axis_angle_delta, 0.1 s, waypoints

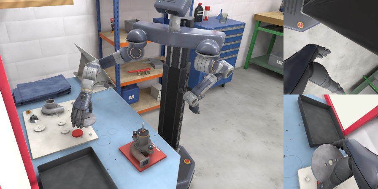R 523 -279 150, 2 -3 -100, 98 21 1, 96, tips 16 -15 121, 21 113 121, 3 111 122, -15 121 116, -28 103 102. L -147 184 9, -91 39 -14, -2 29 96, 96, tips 15 12 123, 21 -106 124, 4 -106 125, -13 -107 122, -28 -104 102. Base. Camera 1289 372 869, -79 -35 -50, -42 91 3

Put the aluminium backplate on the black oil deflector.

right position: -1.1 7.2 2.0; rotation: -0.15 -0.15 0.98 0.7; thumb: -0.1 0.8 0.2; index: 0.0 -0.4 0.1; middle: 0.0 -0.7 0.1; ring: 0.0 0.0 0.0
left position: 0.0 0.1 0.0; rotation: -0.04 -0.87 -0.49 0.4
base: 0.0 0.0 0.0
